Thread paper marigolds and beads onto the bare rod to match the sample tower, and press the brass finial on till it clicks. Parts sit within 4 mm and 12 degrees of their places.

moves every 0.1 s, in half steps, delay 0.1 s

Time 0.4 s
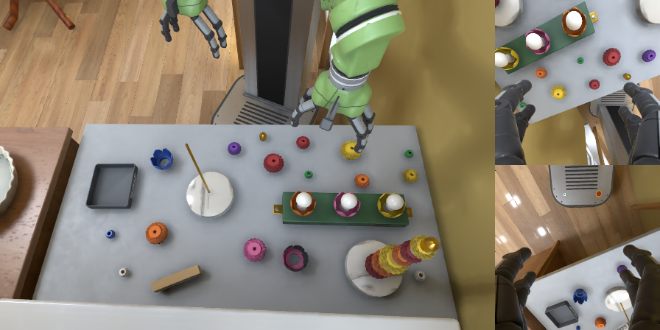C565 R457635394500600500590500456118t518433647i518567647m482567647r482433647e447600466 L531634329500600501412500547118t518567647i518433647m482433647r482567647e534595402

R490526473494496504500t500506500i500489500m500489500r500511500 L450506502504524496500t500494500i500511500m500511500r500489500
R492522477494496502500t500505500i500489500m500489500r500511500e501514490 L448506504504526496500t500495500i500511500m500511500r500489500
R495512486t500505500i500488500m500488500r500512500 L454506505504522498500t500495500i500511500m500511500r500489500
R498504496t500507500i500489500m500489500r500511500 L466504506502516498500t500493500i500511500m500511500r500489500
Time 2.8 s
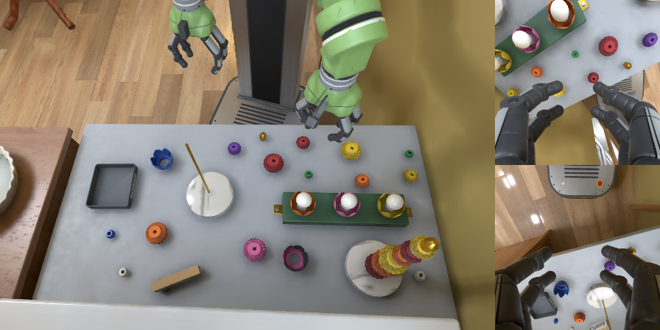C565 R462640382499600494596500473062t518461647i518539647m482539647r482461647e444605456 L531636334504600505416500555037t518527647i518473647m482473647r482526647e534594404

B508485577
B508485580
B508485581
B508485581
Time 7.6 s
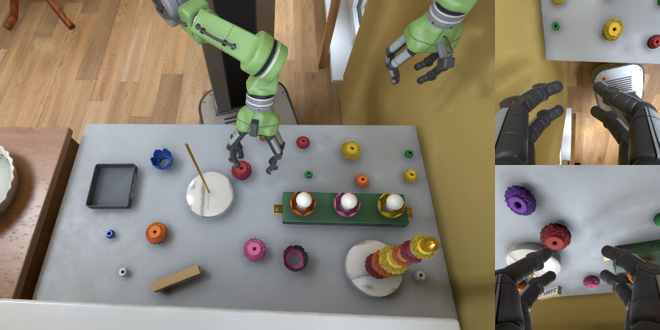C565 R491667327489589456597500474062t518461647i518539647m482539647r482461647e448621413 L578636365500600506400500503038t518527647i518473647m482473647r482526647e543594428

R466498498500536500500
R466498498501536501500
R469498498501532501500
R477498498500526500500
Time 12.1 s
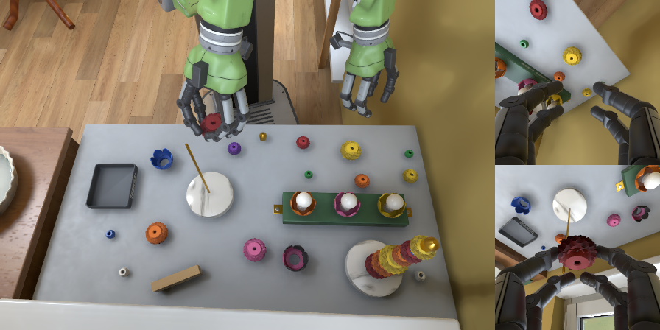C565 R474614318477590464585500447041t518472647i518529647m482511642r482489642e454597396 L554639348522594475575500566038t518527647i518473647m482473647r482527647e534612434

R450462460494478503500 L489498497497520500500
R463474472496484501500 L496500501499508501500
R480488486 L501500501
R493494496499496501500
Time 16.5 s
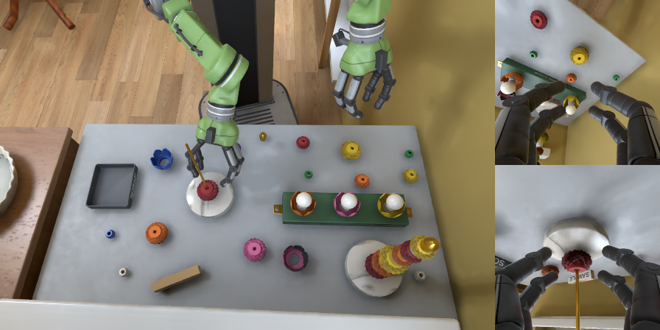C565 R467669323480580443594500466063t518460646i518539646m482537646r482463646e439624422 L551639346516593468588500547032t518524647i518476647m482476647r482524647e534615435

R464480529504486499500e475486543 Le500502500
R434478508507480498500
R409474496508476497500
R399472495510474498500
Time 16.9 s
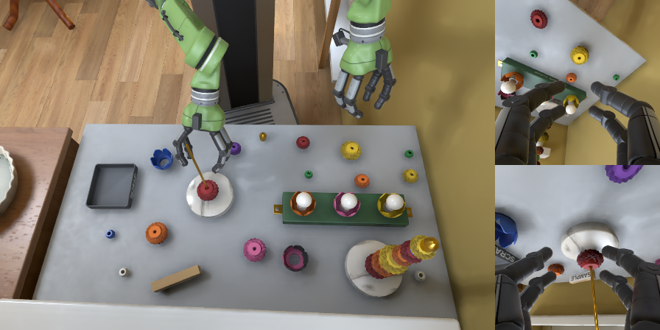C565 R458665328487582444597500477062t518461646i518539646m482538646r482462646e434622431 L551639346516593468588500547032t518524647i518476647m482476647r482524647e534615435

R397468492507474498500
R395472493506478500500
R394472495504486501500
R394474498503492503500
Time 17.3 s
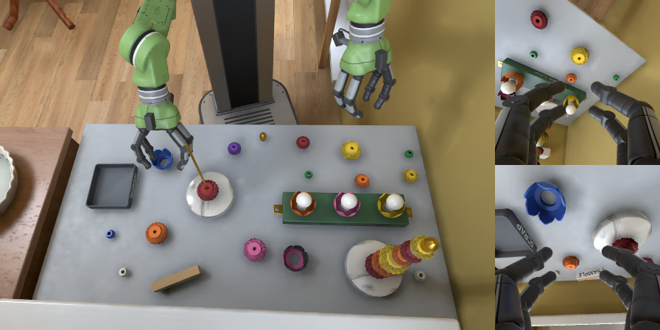C565 R437660326498585448600499494062t518461646i518539646m482538646r482462646e436620435 L551639346516593468588500547032t518524647i518476647m482476647r482524647e534615435

R394474501499500501500
R395476502496508501500
R397476503494514503500
R404480505494516503500
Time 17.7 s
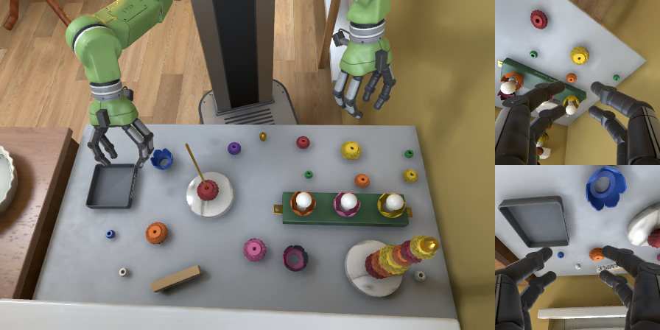C565 R415654325497584446600499493062t518461646i518539646m482538646r482462646e438619431 L551639346516593468588500547032t518524647i518476647m482476647r482524647e534615435

R425484503496514501500
R448488502497510503500
R475494503
R492498503
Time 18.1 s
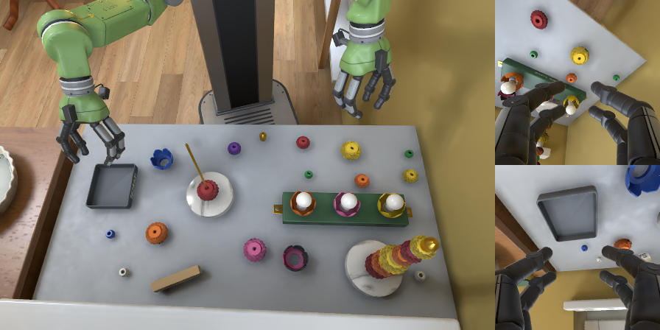C565 R402652326493583445599499486062t518461646i518539646m482538646r482462646e438619428 L551639346516593468588500547032t518524647i518476647m482476647r482524647e534615435

hold
hold
hold
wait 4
B503501500
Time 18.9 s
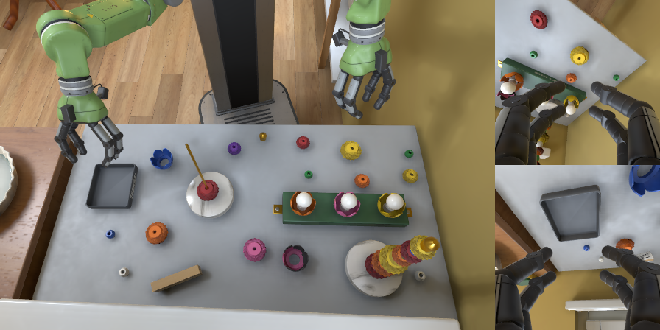C565 R401652326492583445599500485062t518461646i518539646m482538646r482462646e438619428 L551639346517593468588500547032t518524647i518476647m482476647r482524647e534615435

B512505497
L501500501 B526510493
R504500496 B539514489
L510508490 B547517487
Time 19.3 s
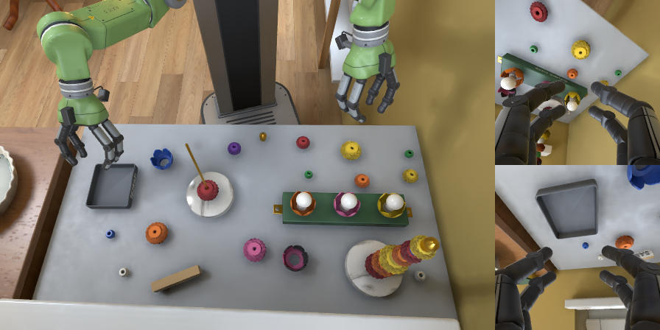C565 R402651322491582444599499484062t518461646i518539646m482538646r482462646e441619424 L553638341517593467589500546032t518524647i518476647m482476647r482524647e537615430

B552519486
B552520486
B548518487
B539515490
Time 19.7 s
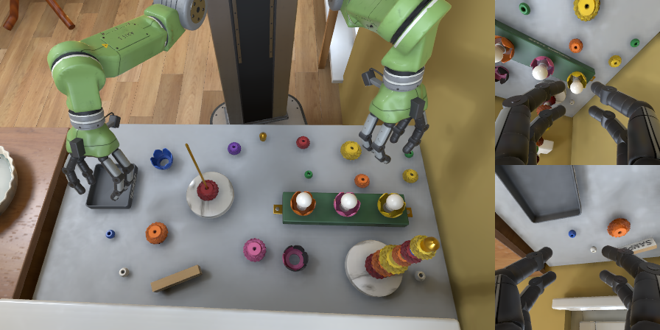C565 R410652306489583445598500480062t518461646i518539646m482538646r482462646e451619407 L561639320515593468590500543032t518524647i518476647m482476647r482524647e548615410

B527510493
B513505496
hold
hold
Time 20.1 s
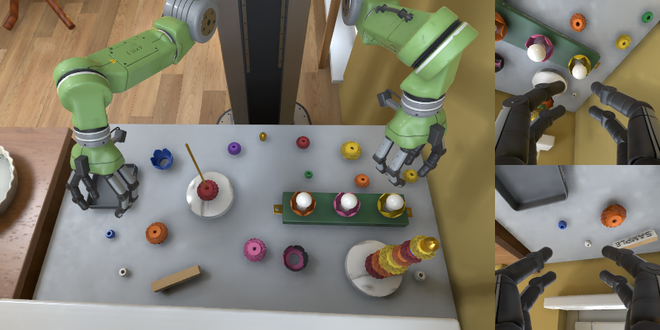C565 R414652297487583446598500478062t518461646i518539646m482538646r482462646e458619398 L565640308514594467591500541032t518524647i518476647m482476647r482524647e554615398

hold
hold
hold
hold
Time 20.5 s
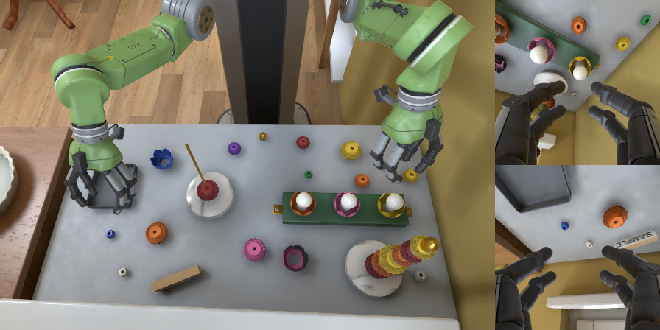C565 R413651299488583445598500478062t518461646i518539646m482538646r482462646e457619397 L564639309514593467591500540032t518524647i518476647m482476647r482524647e554615398

hold
hold
hold
hold
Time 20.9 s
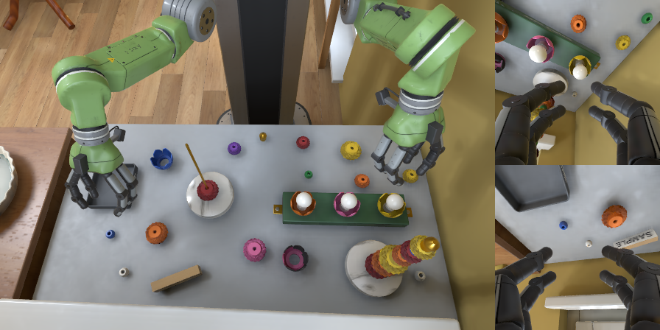C565 R413652298488583445598500478062t518461646i518539646m482538646r482462646e457619397 L565639308514593467591500541032t518524647i518476647m482476647r482524647e554615398

L509508489497502497500
L516520474494504498500
L527536458490506497500
L535546446485510496500
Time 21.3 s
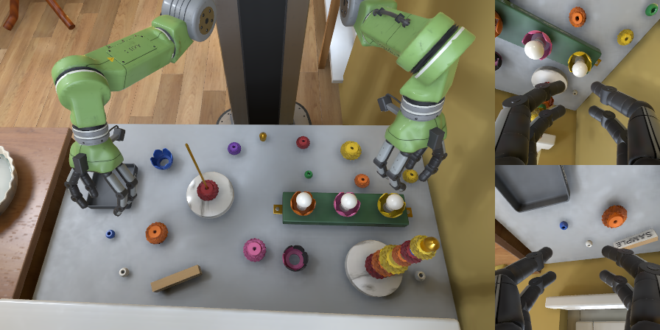C565 R413652298488583445598500478062t518461646i518539646m482538646r482462646e457619397 L567642305515592465592500539032t518524647i518476647m482476647r482524647e554616397

L541552435482512493500
L544554432481512492500
L543558429480510493500
L542556425481510495500
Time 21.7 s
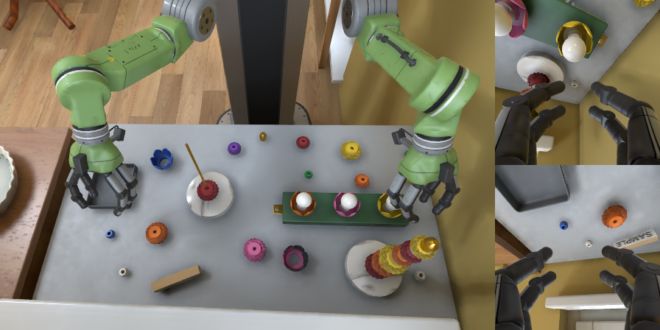C565 R413652298488583445598500478062t518461646i518539646m482538646r482462646e457619397 L575653291515587454595500531032t518524647i518476647m482476647r482524647e556620394

L540552421487508497500
L535548417
L525540411503500500500
L513530409512496502500
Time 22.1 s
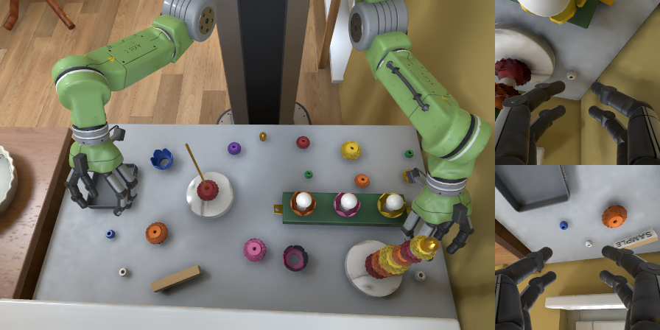C565 R413651298488583445598500478062t518461646i518539646m482538646r482462646e457619397 L582663276514584448596501527032t518524647i518476647m482476647r482524647e559620384

L506518424513494503500
L501510449512494505500
L499502476
hold
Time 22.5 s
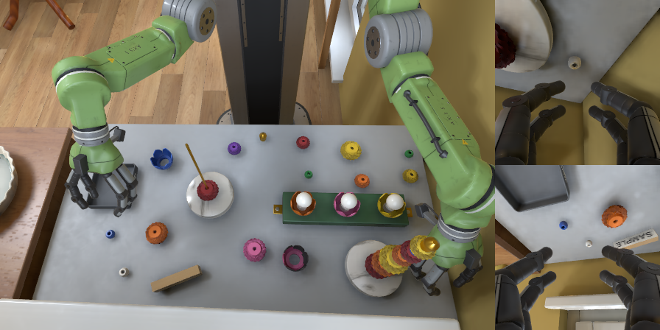C565 R413652298488583445598500478062t518461646i518539646m482538646r482462646e457619397 L584668260514589457595500531032t518524647i518476647m482476647r482524647e562611365

L500496503500500500500
hold
hold
hold
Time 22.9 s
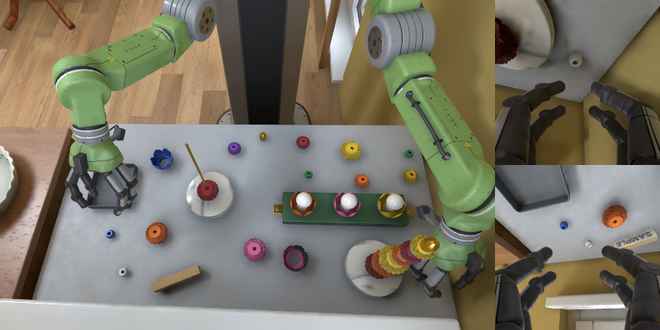C565 R413651298488583445598500478062t518461646i518539646m482538646r482462646e457619398 L584668260514589457595500531032t518524647i518476647m482476647r482524647e562610363

L499500502
hold
L499500502
L499498502
hold
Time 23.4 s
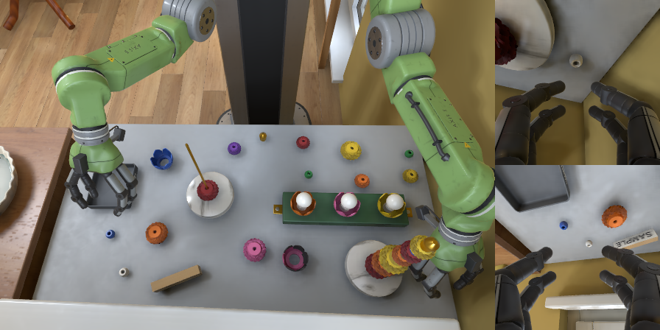C565 R413652298488583445598500478062t518461646i518539646m482538646r482462646e457619397 L584668260514589457595500531032t518524647i518476647m482476647r482524647e562610363

hold
hold
L499514504500496500500
L499528507500492500500
L501542508500490500500
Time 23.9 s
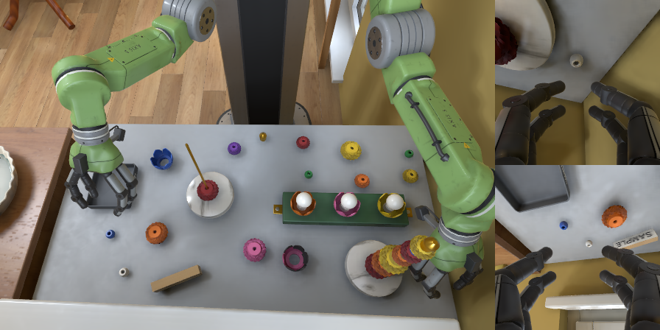C565 R413652298488583445598500478062t518461646i518539646m482538646r482462646e457619397 L584669260514589457595500532032t518524647i518476647m482476647r482524647e562610363

L502544507500492500500
L501542506500494500500
L500530503
L500518503
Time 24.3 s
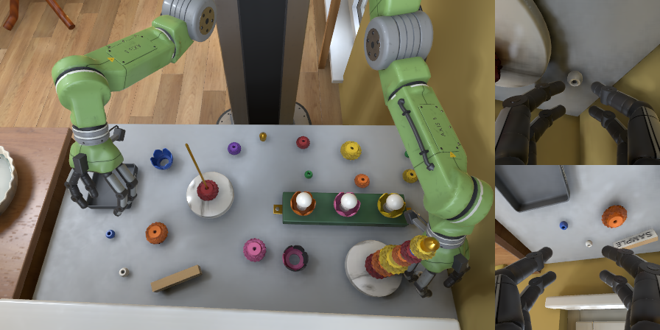C565 R413652298488583445598500478062t518461646i518539646m482538646r482462646e457619397 L584678261517589458593500537032t518524647i518476647m482476647r482524647e561611363

hold
hold
hold
hold
hold
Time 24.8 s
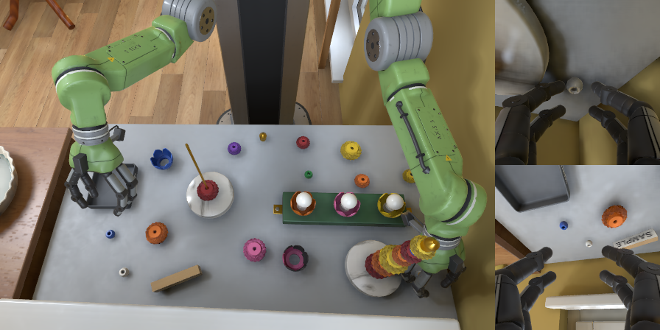C565 R413652298488583445598500478062t518461646i518539646m482538646r482462646e457619397 L584681261517589458593500538032t518524647i518476647m482476647r482524647e561611362

L502498501
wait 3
L497498500500502500500t500494500i500506500m500506500r500494500
L494498501500504500500t500488500i500511500m500511500r500488500
L496498502500504500500t500490500i500509500m500509500r500491500
L497498503500504500500t500495498i500507498m500507498r500493498
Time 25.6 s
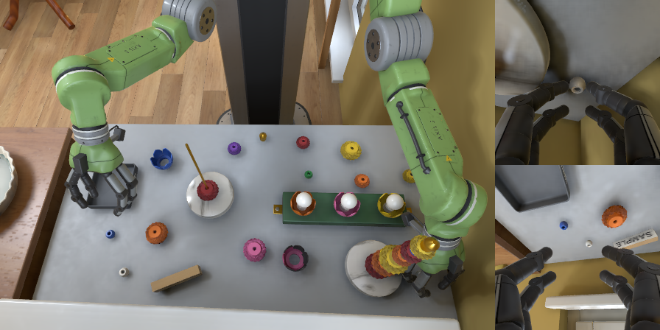C565 R413652298488583445598500478062t518461646i518539646m482538646r482462646e457619397 L583680261516589458593500536018t518516647i518483647m482483647r482517647e561611362

Lt500494497i500511496m500509496r500491496
L502496501500502500500
L502478501t500492497i500511496m500506498r500493498
L500456503498502499500r500497499
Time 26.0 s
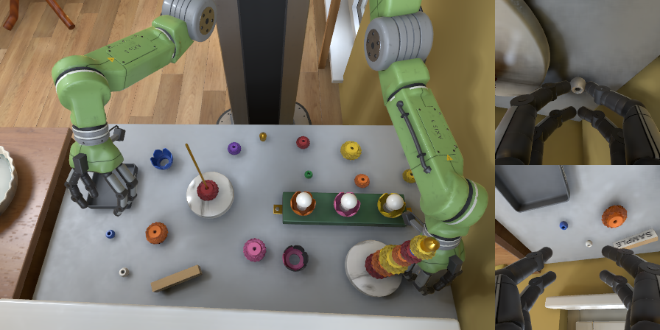C565 R413652298488583445598500478062t518461646i518539646m482538646r482462646e457619397 L583680261515589458594500534016t518516647i518484647m482492643r482508644e561611363

L497430516497506500500
L497414534497514500500
L497412560496524499500
L492422582494532498500
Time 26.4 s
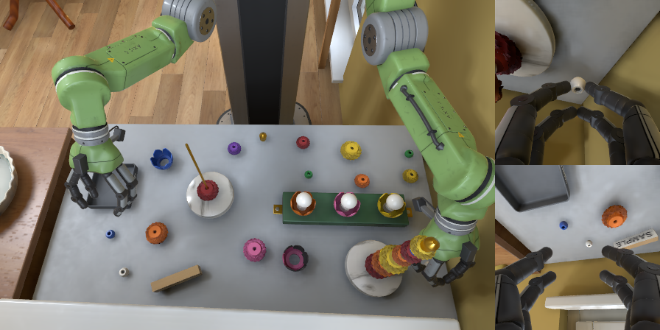C565 R413652298488583445598500478062t518461646i518539646m482538646r482462646e457619397 L583665265513588455596500528016t518516646i518484647m482493643r482507644e561613368

L477428587496534499500
L455428579500532500500
L430432564504526501500
L415440552509520502500e479496522
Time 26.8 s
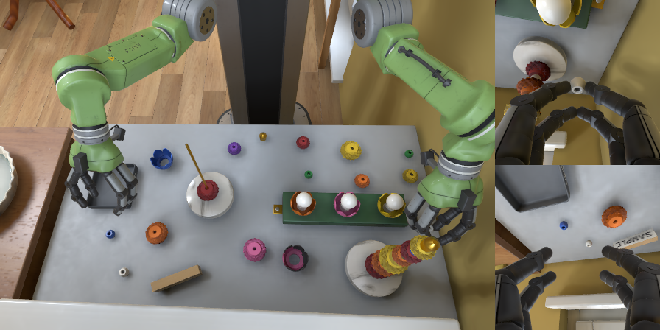C565 R413651298488583445598500478062t518461646i518539646m482538646r482462646e457619397 L576650282503587451600500506016t518516646i518484647m482493643r482507644e559617384

L404444540512514502500e479494503
L399446533513510500500
L396448533513510500500
L395448532513510500500
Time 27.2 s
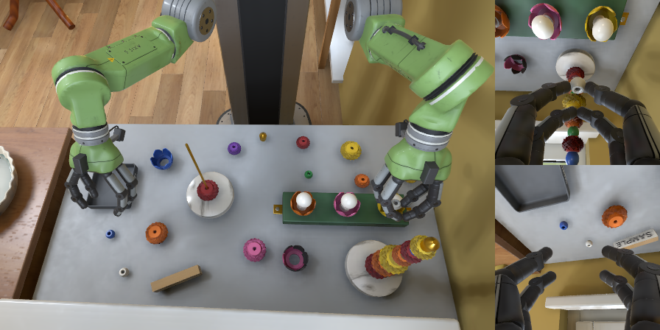C565 R413652298488583445598500478062t518461646i518539646m482538646r482462646e457619397 L556639289499590457600499497015t518516646i518484647m482493643r482507644e555616386

L395450532513510500500
L396450531513508500500
L396450531513508500500
L395448532513510500500
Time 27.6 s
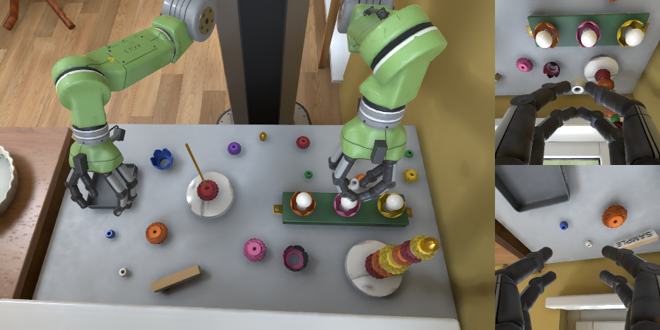C565 R413652298488583445598500478062t518461646i518539646m482538646r482462646e457619397 L538630295497593463600499491015t518516646i518484647m482493643r482507644e549610384

L393450531513510500500
L392452529510510501500
L390456528504512501500
L390460528500512503500
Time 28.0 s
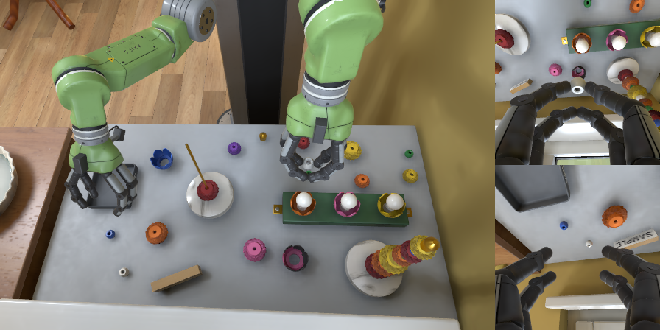C565 R413652298488583445598500478062t518461646i518539646m482538646r482462646e457619397 L513619301496596471599500484015t518516646i518484647m482493643r482507644e542601381

L390462525496512502500
L387466523493514502500
Re500498500 L385470522489516504500e448496493
L387474520486516507500
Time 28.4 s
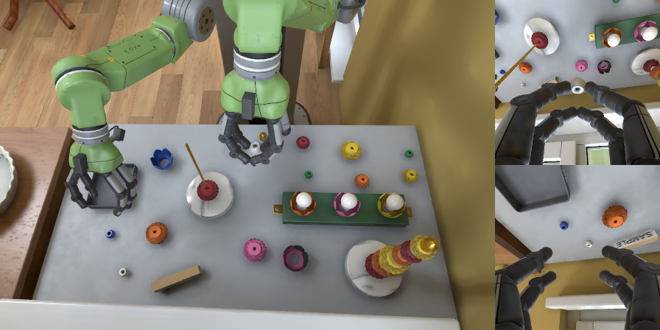C565 R413652298488583445598500478062t518461646i518539646m482538646r482462646e457619397 L493612305493595469597499476015t518516646i518484647m482493643r482507644e532595379

L390476520484516507500
L397478518485514506500
L419482516488512505500
L444486511492508506500
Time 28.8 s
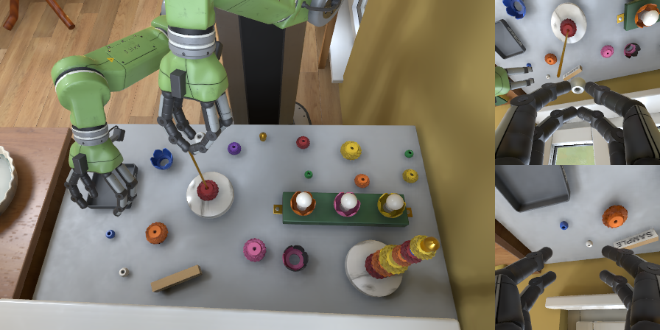C565 R413652298488583445598500478062t518461646i518539646m482538646r482462646e457619397 L467607309486591460594499465015t518516646i518484647m482493643r482507644e522595379

L472492505496506505500
L492496504
hold
L503500503499500502500
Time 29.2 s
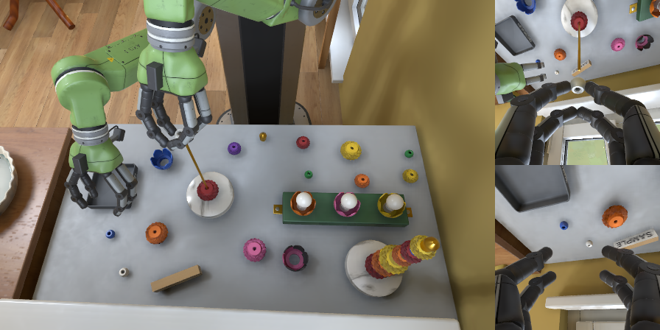C565 R413652298488583445598500478062t518461646i518539646m482538646r482462646e457619397 L461606309483589458593500462015t518516646i518484647m482493643r482507644e518594379

hold
hold
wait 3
L505498504
hold
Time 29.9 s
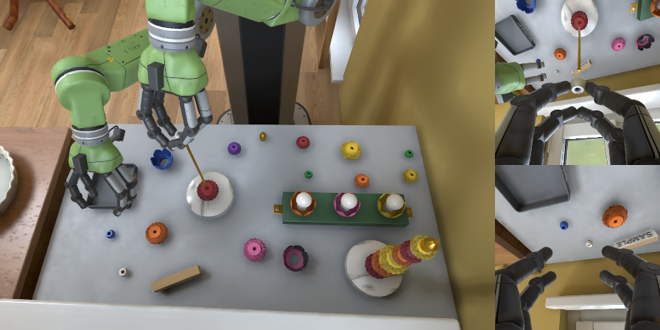C565 R413652298488583445598500478062t518461646i518539646m482538646r482462646e457619397 L461606309482589458593500462015t518516646i518484647m482493643r482507644e519595379

hold
hold
L503514503
L503530503
L503536503
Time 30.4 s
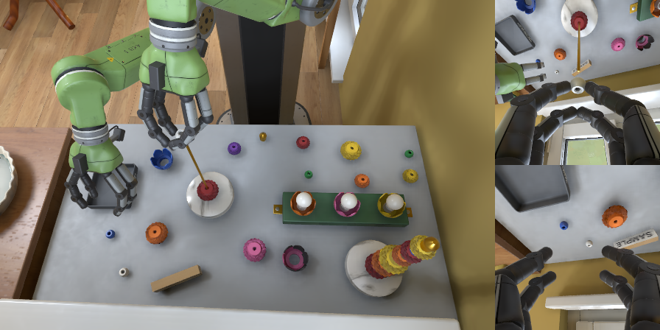C565 R413652298488583445598500478062t518461646i518539646m482538646r482462646e457619397 L462606310482589458593500462015t518516646i518484647m482493643r482507644e519595379

L503532503
L505544504493500502500
L503560505489500504500
L502574507481500507500
